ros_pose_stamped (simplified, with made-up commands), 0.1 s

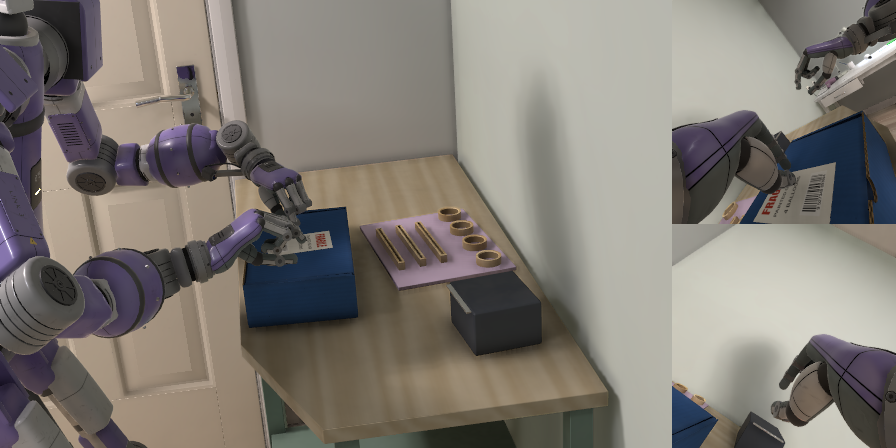R 446 -47 172, 81 29 -50, 47 17 86, 9, tips 14 30 124, 16 64 125, 7 43 74, -10 40 66. L 422 171 111, 34 -39 -86, -50 70 -51, 0, tips 15 -37 125, 16 -56 125, 6 -44 74, -10 -40 66. Base. Camera 633 -1491 815, -8 92 -39, 100 4 -9
right_pose: {position: {x: 0.4460, y: -0.0466, z: 0.1721}, orientation: {x: 0.499, y: 0.710, z: 0.407, w: 0.287}}
right_gripper: {position: 0.0087}
right_thumb: {thumb_x: 0.0144, thumb_y: 0.0298, thumb_z: 0.1240}
right_index: {index_x: 0.0156, index_y: 0.0636, index_z: 0.1253}
right_middle: {middle_x: 0.0065, middle_y: 0.0434, middle_z: 0.0741}
right_ring: {ring_x: -0.0099, ring_y: 0.0402, ring_z: 0.0660}
left_pose: {position: {x: 0.4217, y: 0.1707, z: 0.1113}, orientation: {x: -0.300, y: 0.915, z: -0.248, w: 0.102}}
left_gripper: {position: 0.0000}
left_thumb: {thumb_x: 0.0149, thumb_y: -0.0369, thumb_z: 0.1248}
left_index: {index_x: 0.0163, index_y: -0.0559, index_z: 0.1253}
left_middle: {middle_x: 0.0062, middle_y: -0.0437, middle_z: 0.0744}
left_ring: {ring_x: -0.0100, ring_y: -0.0403, ring_z: 0.0660}
base: {forward: 0.0000, left: 0.0000, turn_left: 0.000}

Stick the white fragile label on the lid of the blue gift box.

right_pose: {position: {x: 0.4462, y: -0.0463, z: 0.1713}, orientation: {x: 0.499, y: 0.709, z: 0.406, w: 0.288}}
right_thumb: {thumb_x: 0.0144, thumb_y: 0.0306, thumb_z: 0.1241}
right_index: {index_x: 0.0160, index_y: 0.0636, index_z: 0.1253}
right_middle: {middle_x: 0.0065, middle_y: 0.0436, middle_z: 0.0739}
right_ring: {ring_x: -0.0099, ring_y: 0.0403, ring_z: 0.0652}
left_pose: {position: {x: 0.4569, y: 0.1732, z: 0.1096}, orientation: {x: -0.301, y: 0.915, z: -0.247, w: 0.102}}
left_thumb: {thumb_x: 0.0149, thumb_y: -0.0378, thumb_z: 0.1248}
left_index: {index_x: 0.0161, index_y: -0.0563, index_z: 0.1257}
left_middle: {middle_x: 0.0062, middle_y: -0.0437, middle_z: 0.0747}
left_ring: {ring_x: -0.0103, ring_y: -0.0403, ring_z: 0.0662}
